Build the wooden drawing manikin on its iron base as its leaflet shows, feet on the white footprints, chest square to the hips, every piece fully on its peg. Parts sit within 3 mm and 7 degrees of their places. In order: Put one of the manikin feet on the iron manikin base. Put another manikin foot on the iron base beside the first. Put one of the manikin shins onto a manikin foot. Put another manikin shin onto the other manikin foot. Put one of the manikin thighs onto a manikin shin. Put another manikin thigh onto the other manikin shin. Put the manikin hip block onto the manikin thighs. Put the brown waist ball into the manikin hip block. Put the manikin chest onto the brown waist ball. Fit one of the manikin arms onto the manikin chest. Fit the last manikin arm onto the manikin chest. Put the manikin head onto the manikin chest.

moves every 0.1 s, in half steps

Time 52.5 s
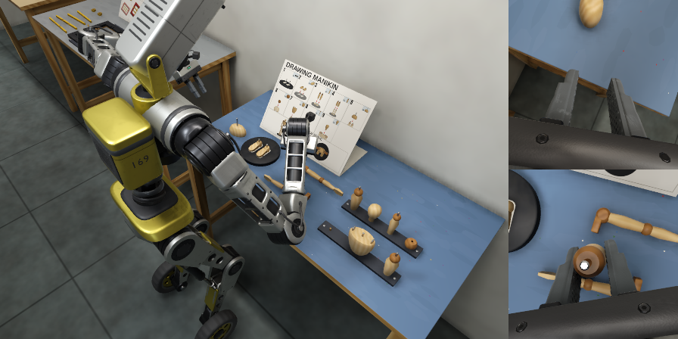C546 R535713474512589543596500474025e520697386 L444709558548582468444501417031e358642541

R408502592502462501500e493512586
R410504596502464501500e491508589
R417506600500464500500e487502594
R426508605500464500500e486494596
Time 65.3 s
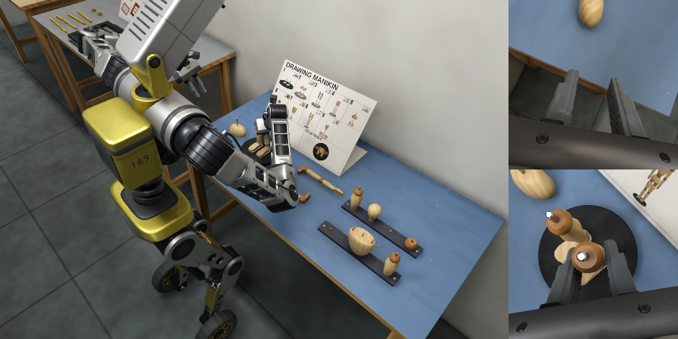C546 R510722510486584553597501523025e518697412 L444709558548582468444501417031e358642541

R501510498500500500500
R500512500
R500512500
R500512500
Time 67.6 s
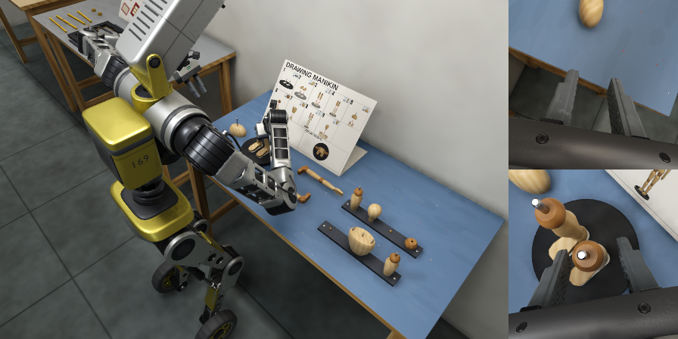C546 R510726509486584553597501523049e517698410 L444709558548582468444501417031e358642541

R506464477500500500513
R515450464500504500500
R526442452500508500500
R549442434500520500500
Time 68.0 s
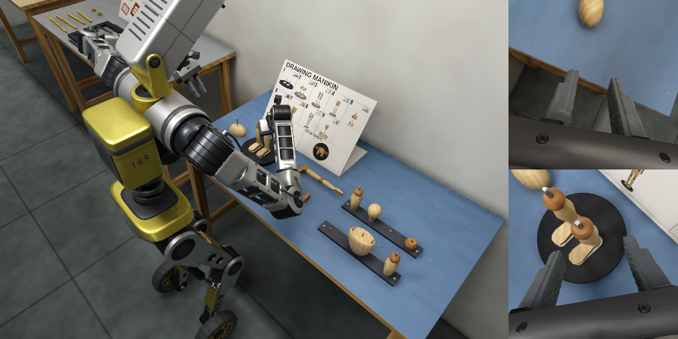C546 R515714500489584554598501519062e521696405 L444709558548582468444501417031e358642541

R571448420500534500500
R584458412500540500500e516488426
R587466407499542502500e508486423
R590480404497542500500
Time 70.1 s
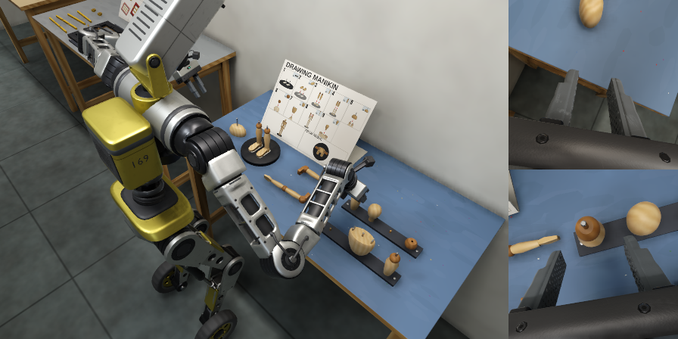C546 R578718431541584535564500424062e515684354 L444709558548582468444501417031e358642541

R510526514
R515536518
R517540517
R517540517
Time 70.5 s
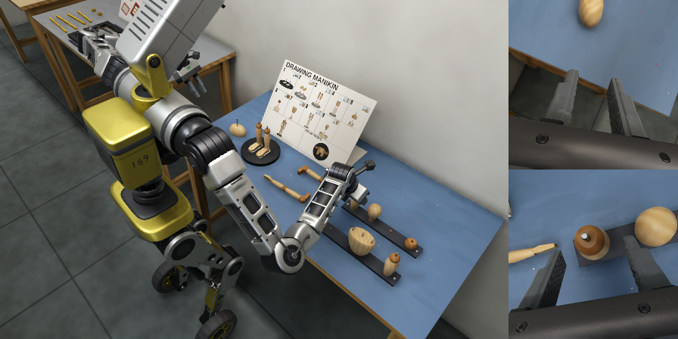C546 R582726435541584535564500424062e515687358 L444709558548582468444501417031e358642541

R517536514
R514526512
R509518509
hold
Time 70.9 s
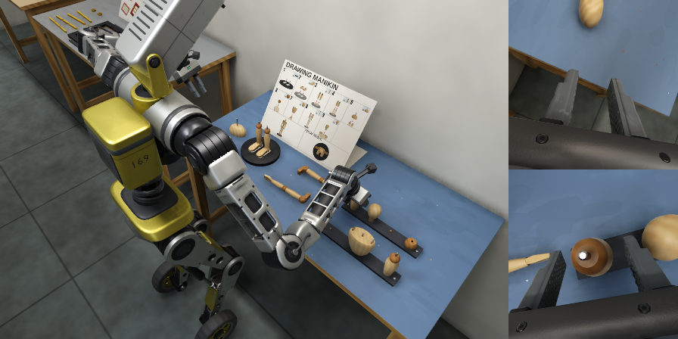C546 R584731437541584535564500424062e516689362 L444709558548582468444501417031e358642541

hold
R500500500
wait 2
R501500498
R501500498500500500460
R501500498500500500460
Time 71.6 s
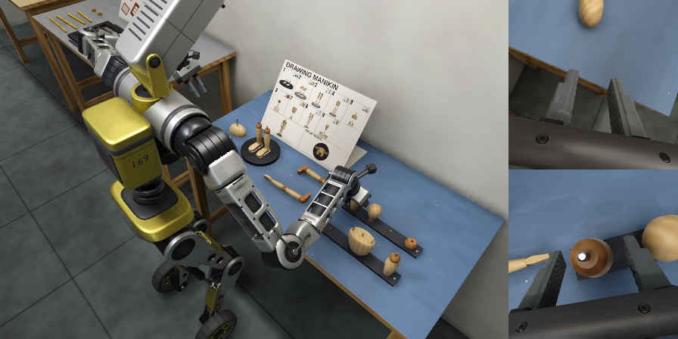C546 R584731437541584535564500424057e516689362 L444709558548582468444501417031e358642541

R501500498500500500460
R501500498500500500490
R500498500500500500490
R500484500498500499490
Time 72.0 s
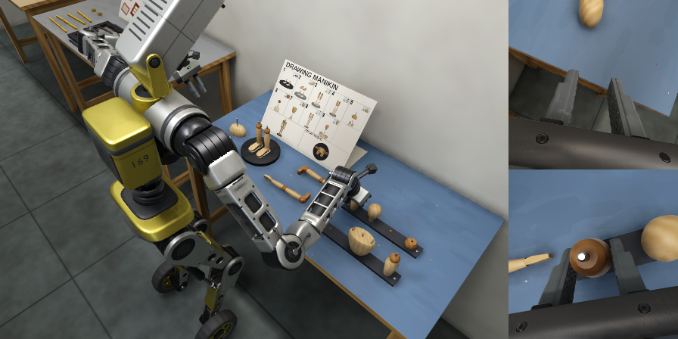C546 R584731437541584535565500424035e516689362 L444709558548582468444501417031e358642541

R500468500
R500454500
R494448505502498501500
R475440524502490501500
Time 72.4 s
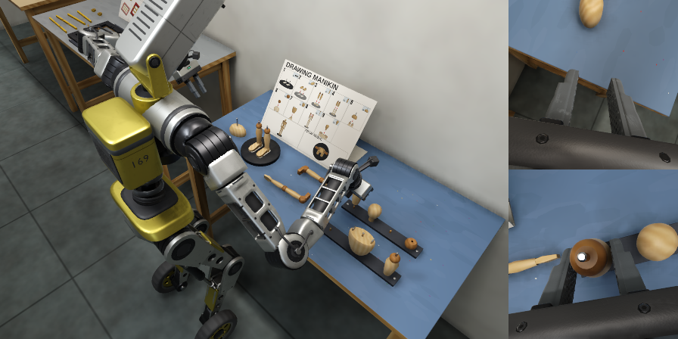C546 R584722438541584535565500424035e518687361 L444709558548582468444501417031e358642541

R453436543500482500500e513494509
R433442560500472500500e515500518
R418454574500466500500e518504527
R413460581500464500500e520508538
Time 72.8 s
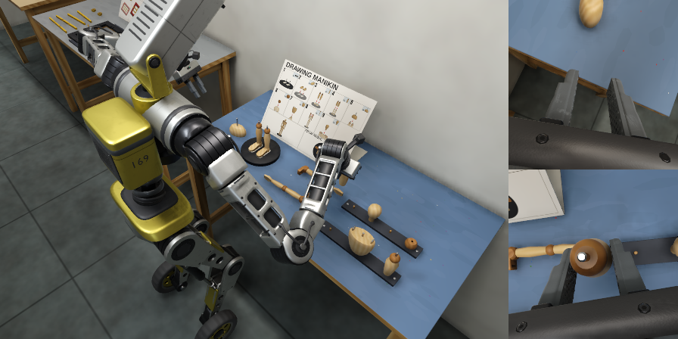C546 R570710450534584542578499438035e522686365 L444709558548582468444500417031e358642541

R413462581500464500500e520510548
R412464583502464501500e518510557
R411464581500464503500e519510567
R409468580499462502500e517510573
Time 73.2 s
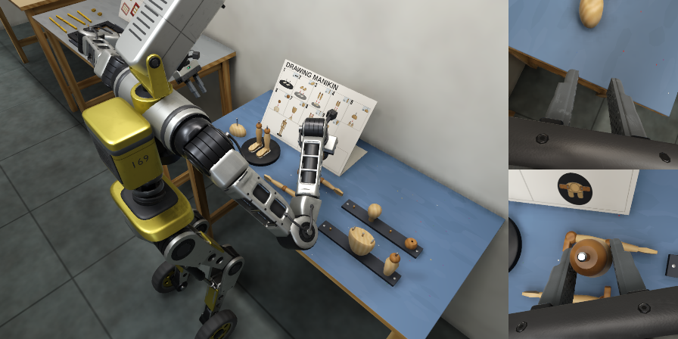C546 R551702467521584550592500461035e526688377 L444709558548582468444501417031e358642541

R407470579500462500500
R406472578502464501500
R404476577502464501500
R405478575500462500500
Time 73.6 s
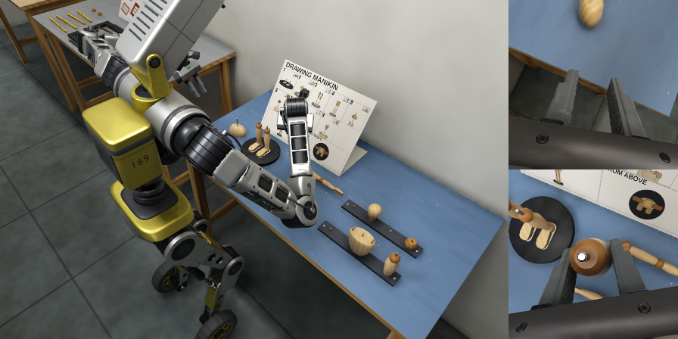C546 R531696485507584554599500488035e528690395 L444709558548582468444501417031e358642541

R405480575500462500500e494500591
R407482576500464500500e487498591
R412486573500466500500e483494586
R427500561502474501500
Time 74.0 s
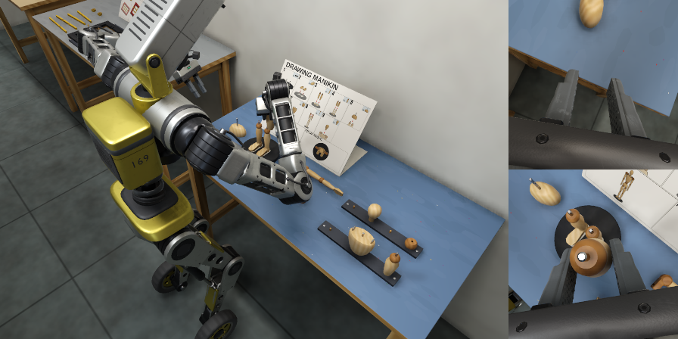C546 R511693501493585553599499515035e526688415 L444709558548582468444501417031e358642541

R444514548500482503500
R465518532
R481516516
R493512507
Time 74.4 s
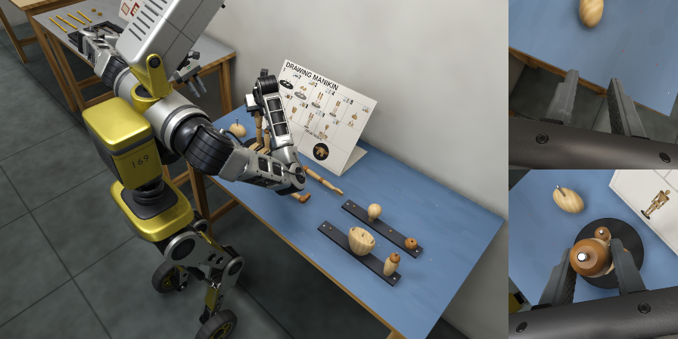C546 R502696509487584552597500523035e523689421 L444709558548582468444501417031e358642541

R499504502
hold
hold
R502500501
R501500506
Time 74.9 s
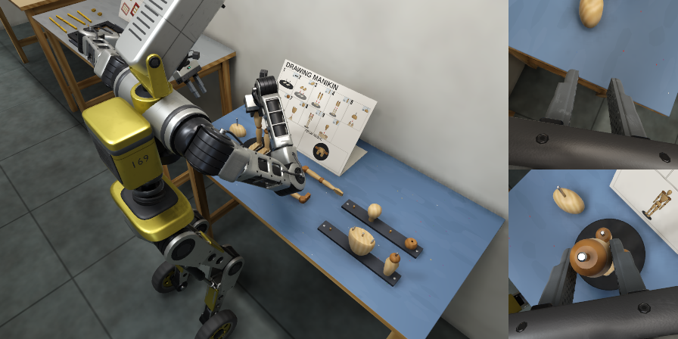C546 R502696509487584552597500523035e523689421 L444709558548582468444501417031e358642541

R500500510
R500500510
R500500510
R500502510
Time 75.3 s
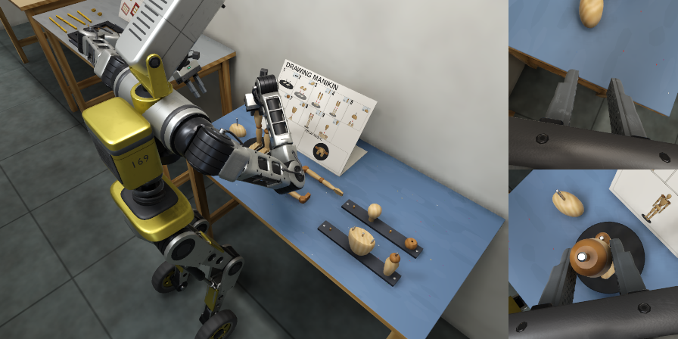C546 R502697511487584552597500523035e522689423 L444709558548582468444501417031e358642541

R502502511
R502500511
R500500510
R501500508501500498500
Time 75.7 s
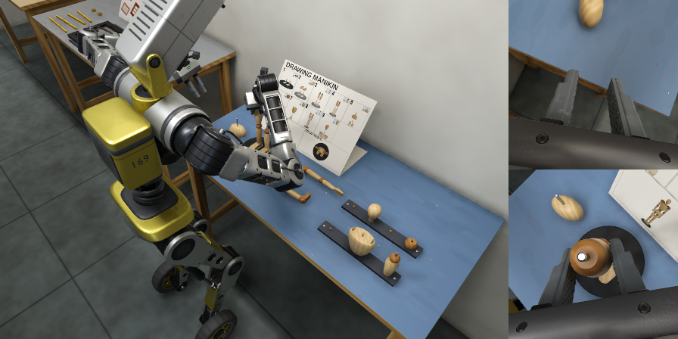C546 R502697513487584552597500523035e522688424 L444709558548582468444501417031e358642541

R501500508
R500500510
R500500510
R502502511
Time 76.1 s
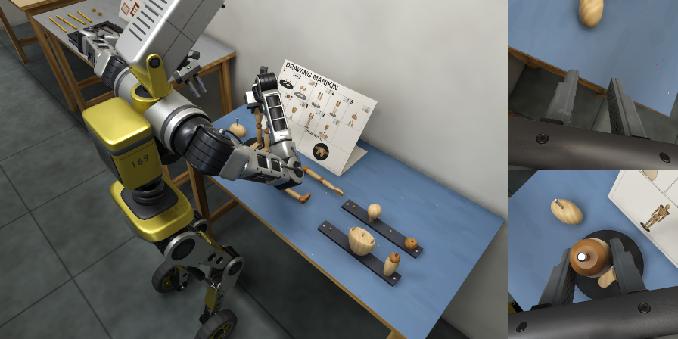C546 R502697515488584553597500523035e522688426 L444709558548582468444501417031e358642541

R502502511
R500500510
R500502507
R500506503
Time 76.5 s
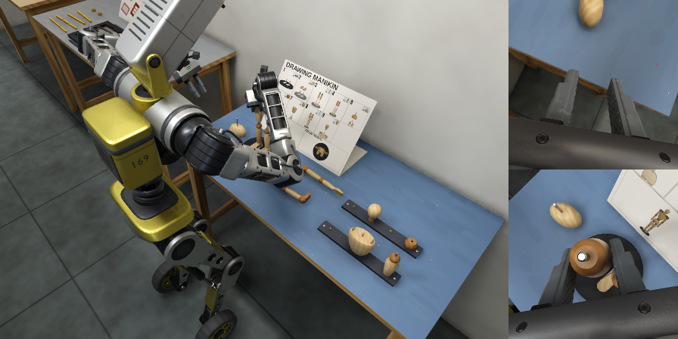C546 R502697517488584553597500523035e522687427 L444709558548582468444501417031e358642541

R500510500
R500512500
R500512500
R500512500
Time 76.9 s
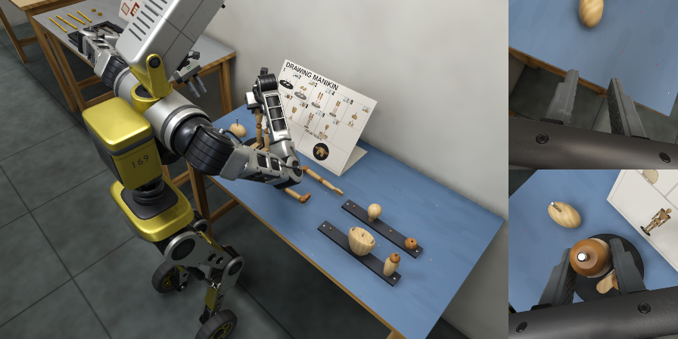C546 R502700518488584553597500523035e521688426 L444709558548582468444501417031e358642541

R500510500
R501510498
R501512498
R500512500
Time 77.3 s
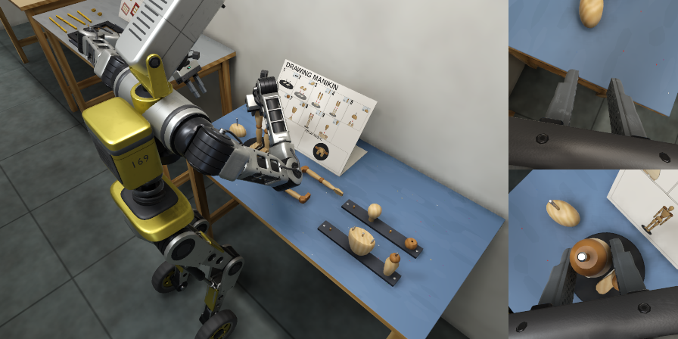C546 R502702517488584553597500523035e521689425 L444709558548582468444501417031e358642541

R500508500
hold
hold
R502502501
R502500501500500500524
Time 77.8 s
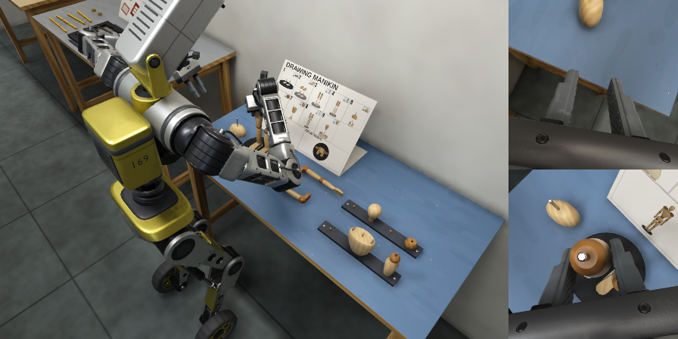C546 R502702517488584553597500523035e521689425 L444709558548582468444501417031e358642541

hold
hold
hold
R500496497
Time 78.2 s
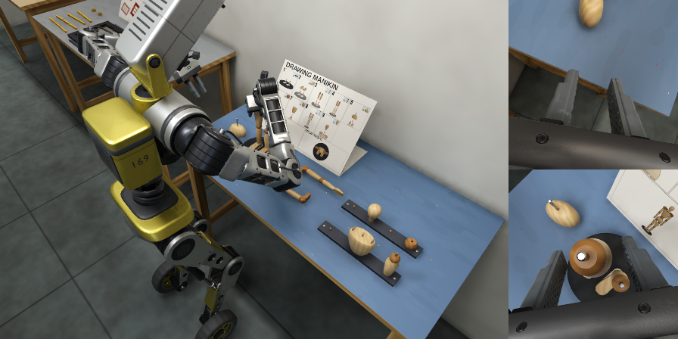C546 R503702518488584553597500523059e521689425 L444709558548582468444500417031e358642541

R503482490
R506466477e508494496
R514454463500502500503e512494489
R526454452499508502500
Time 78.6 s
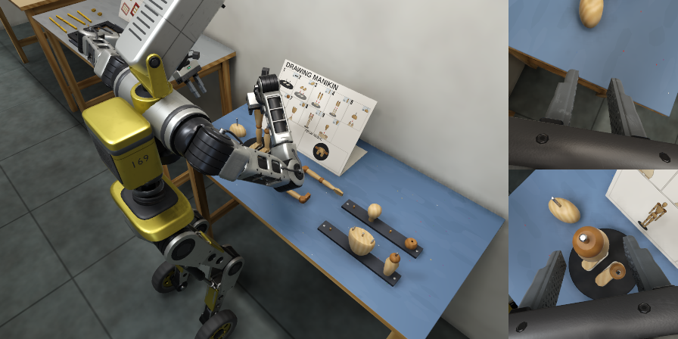C546 R504696513488584553597500522062e523688423 L444709558548582468444501417031e358642541

R555474436497520500500
R580498422498530499500
R592510415500536500500e517514407
R594512412500538500500e508512405
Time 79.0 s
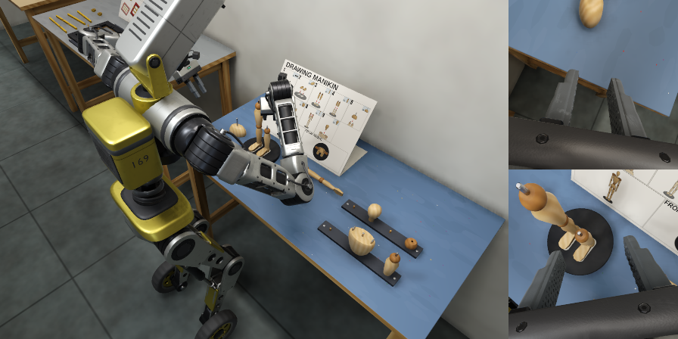C546 R519693497499584554600500502062e528689409 L444709558548582468444501417031e358642541

R592514411500538500500
R591514410500538500500
R589514409500536500500
R589514409498534499500
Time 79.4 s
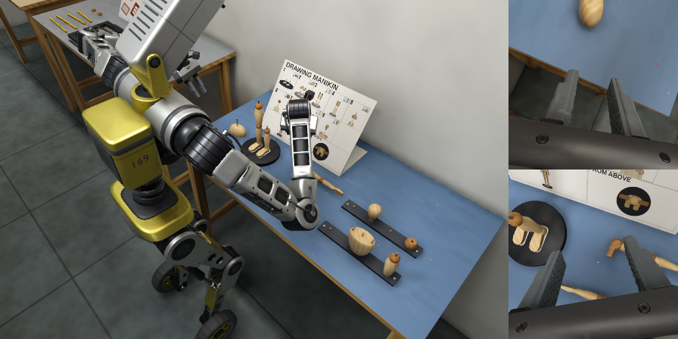C546 R539696477514584553597500474062e528689387 L444709558548582468444501417031e358642541

R587516405498534499500e487488410
R584516402500536500500e481486413
R575514397500536500500e476480412
R571512393498536499500e471474413
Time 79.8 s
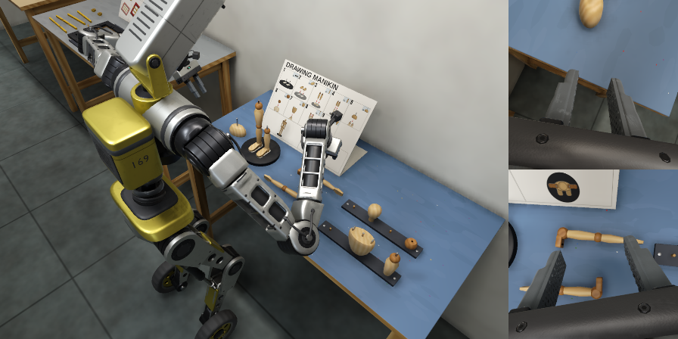C546 R557699456527584547586500450062e525685367 L444709558548582468444500417031e358642541

R562512387498536499500e464474416
R553512383500536500500e455478422
R545510380500536500500e444488434
R540508377498538499500e436500448
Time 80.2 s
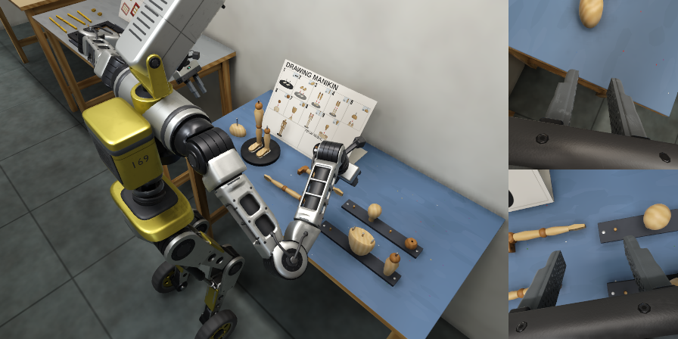C546 R570702430539584539570500429062e515681350 L444709558548582468444501417031e358642541

R537510374498538499500
R537512374500538500500
R537514374500538500500
R538520377497538500500
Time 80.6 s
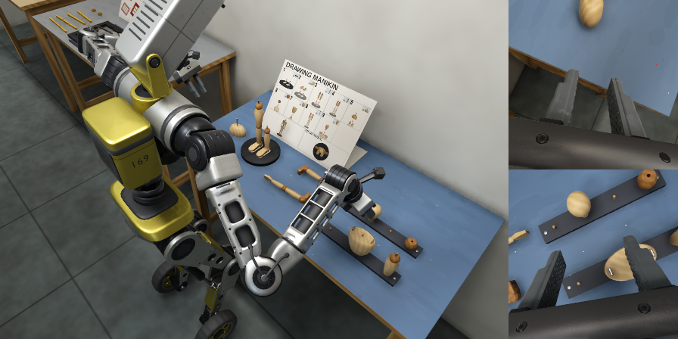C546 R578704403548583527547501412062e501683343 L444709558548582468444501417031e358642541

R539532383497536500500
R540544391500534500500
R536550411500528500500
R529548435499520502500
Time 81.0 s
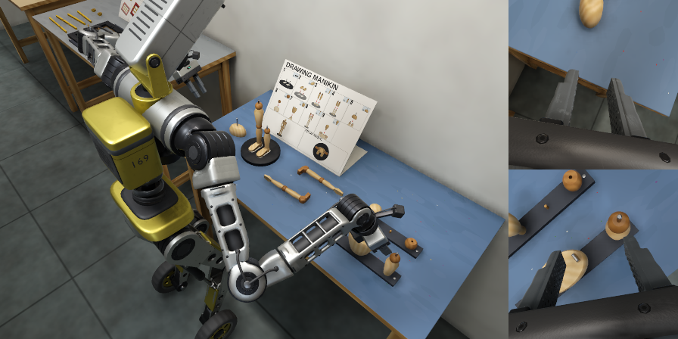C546 R586712380553584514525500403062e494685343 L444709558548582468444501417031e358642541

R522536459500514500500
R512524476500510500500
R505514489
hold
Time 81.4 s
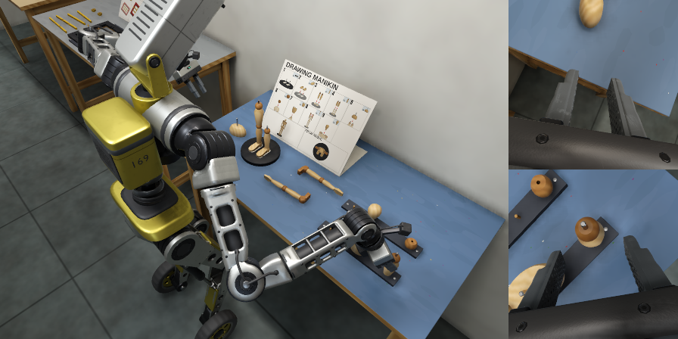C546 R589717374554584510517500402062e494686343 L444709558548582468444501417031e358642541

hold
hold
R507514505
R514528508
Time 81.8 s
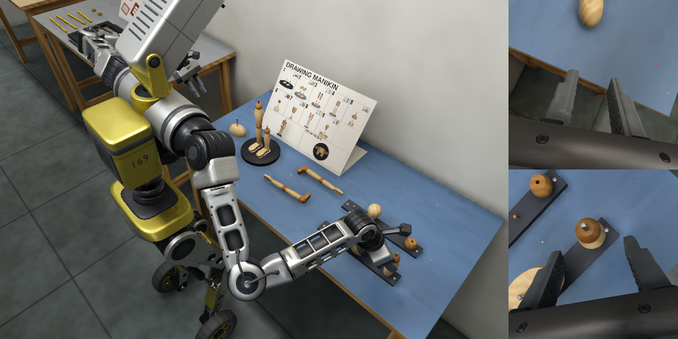C546 R590720374554584510518500402062e494687344 L444709558548582468444501417031e358642541

R521536508
R524538507
R524540507
R521536505
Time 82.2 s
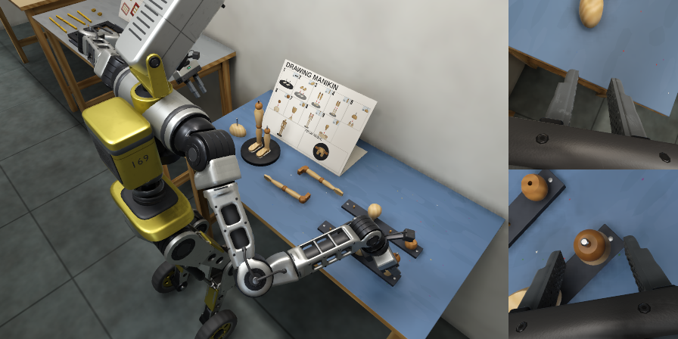C546 R596728376553584510517500402062e498688347 L444709558548582468444501417031e358642541

R518528503
R510518503
R504510501
hold
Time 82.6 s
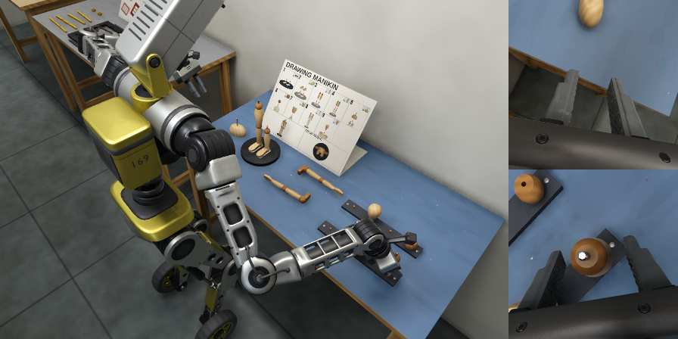C546 R598731376554584510518500402062e500689348 L444709558548582468444501417031e358642541

hold
hold
R500500500500500500460
R500500500500500500460
R500500500500500500460
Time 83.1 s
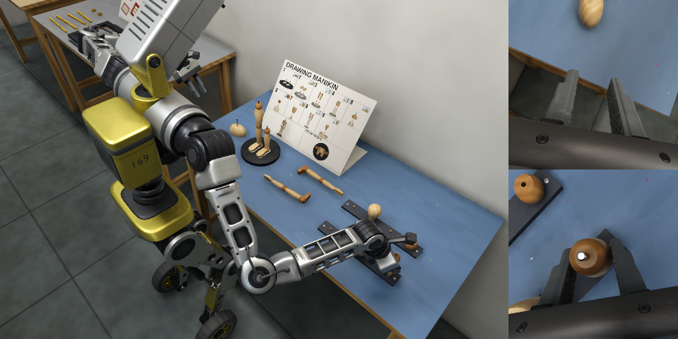C546 R598731376554584510518500402035e500689348 L444709558548582468444501417031e358642541

R500498500500500500490
R500490500500500500490
R500474500500500500490
R500460500
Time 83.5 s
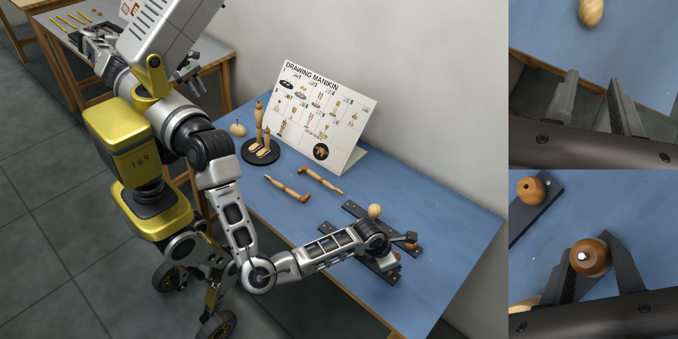C546 R598729376554584510517500402035e500688348 L444709558548582468444501417031e358642541

R500450500
R500434500
R499414502
R493406520500494500500
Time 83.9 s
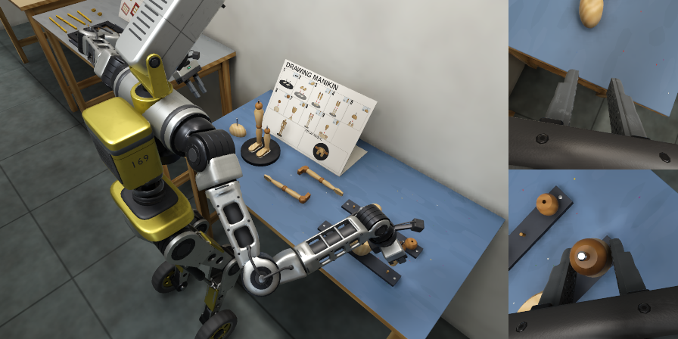C546 R597714376554584510518500402035e502684345 L444709558548582468444501417031e358642541

R478416553500482500500
R466434583500472500500
R457452602500464500500e521492505
R453462611500460500500
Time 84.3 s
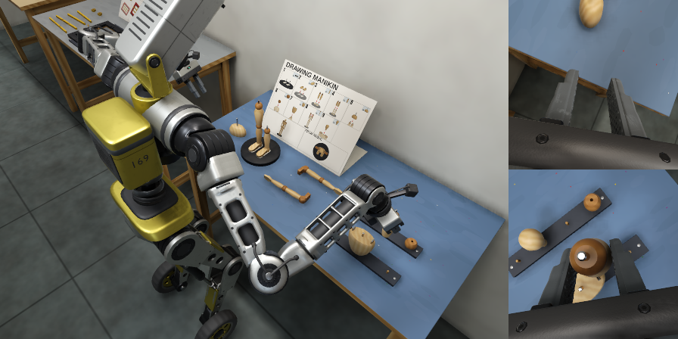C546 R591699392551584519536499407035e507680344 L444709558548582468444500417031e358642541

R449466613500460500500
R449466613500460500500
R449468614502460501500
R448470612502460501500
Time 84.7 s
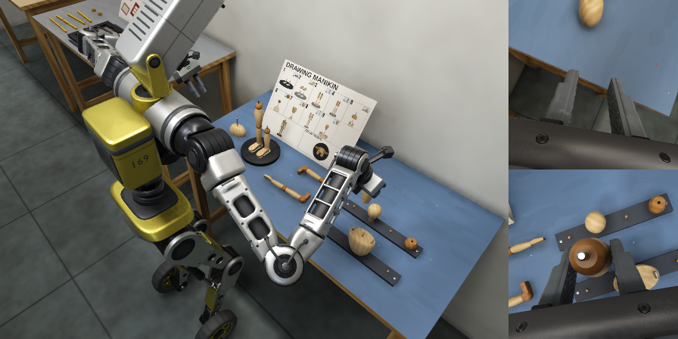C546 R580692417543584533562499421035e515675347 L444709558548582468444501417031e358642541

R442472611502458501500
R437476610502458501500e550478533
R433480609502460501500e549496549
R428486606503460500500e541514563
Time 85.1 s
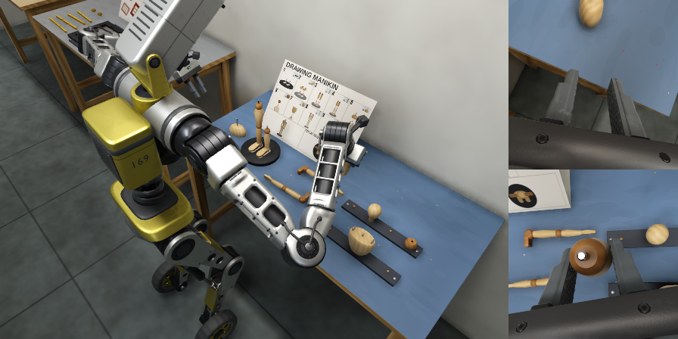C546 R566687440531584544582499443035e527670354 L444709558548582468444501417031e358642541

R422490604503460500500e535528576
R418496602502460501500e530534585
R415500596500460500500e524532588
R413504593500462500500e517530590
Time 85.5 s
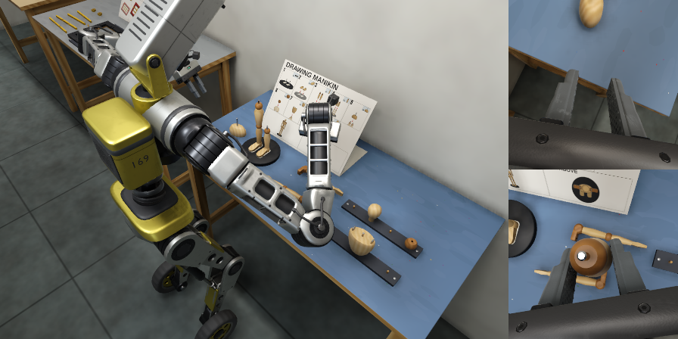C546 R549686462517584551595499470035e533676372 L444709558548582468444500417031e358642541

R409506590502462501500e510528590
R411508589502462501500e504526591
R411508589500462500500
R410510586500462500500
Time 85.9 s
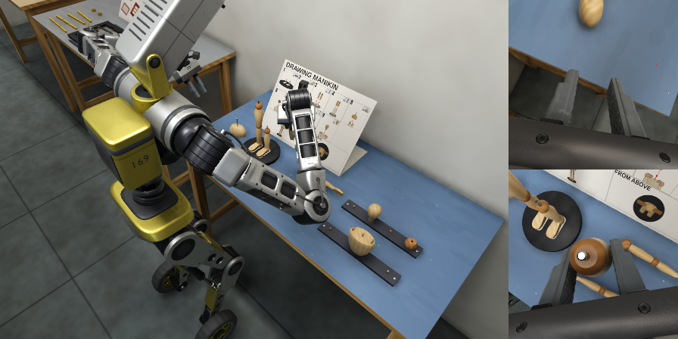C546 R529688481502584554600499498035e535682392 L444709558548582468444501417031e358642541

R411514581502464501500
R422522572502470501500
R440532558500478500500
R461532541500486500500
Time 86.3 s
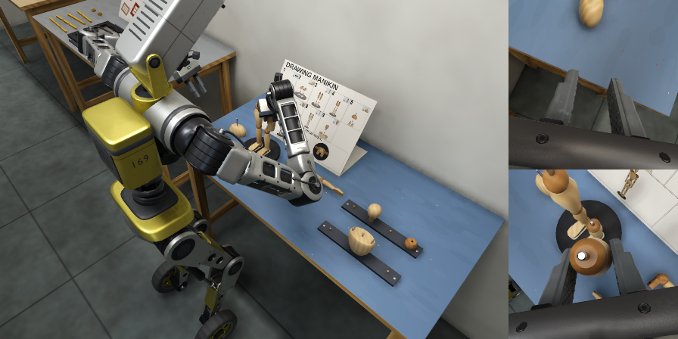C546 R512693497489584553598499521035e532684408 L444709558548582468444501417031e358642541

R480526525
R491516513
hold
hold
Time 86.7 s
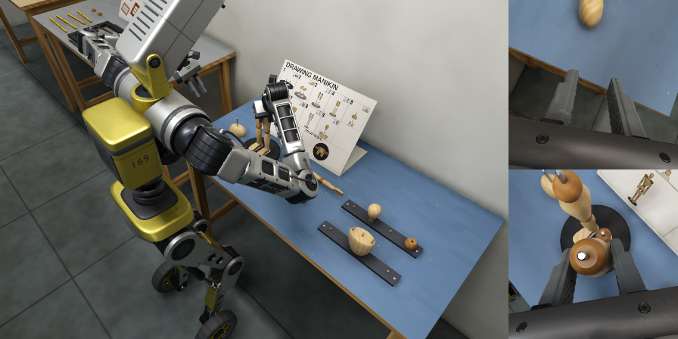C546 R509696501488584552597500523035e530686411 L444709558548582468444501417031e358642541

hold
R500500503
R501500506
R501500508
R500500510
